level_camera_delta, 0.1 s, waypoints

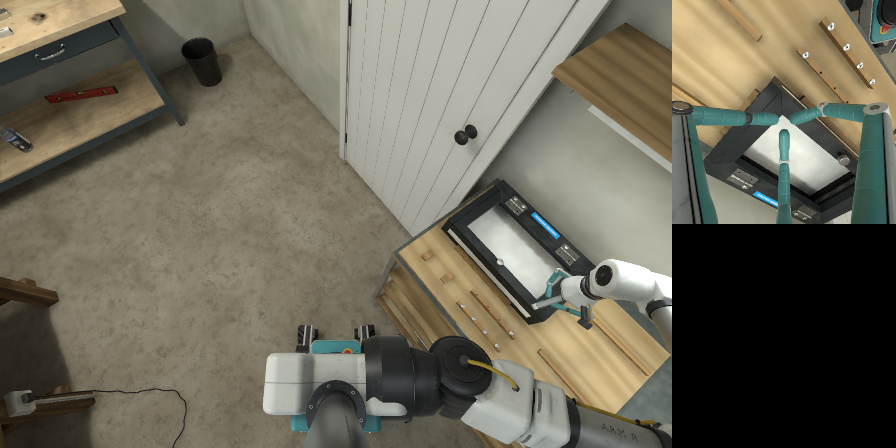R 611 992 178, 0 100 1, -74 -1 67, 17, tips 0 -15 167, 13 8 167, -13 8 167. Base. Camera 1950, -1 92 40, 100 1 0

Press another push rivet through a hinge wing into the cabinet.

R450520437500471501499t500500500i500499499m500500500 B500500500
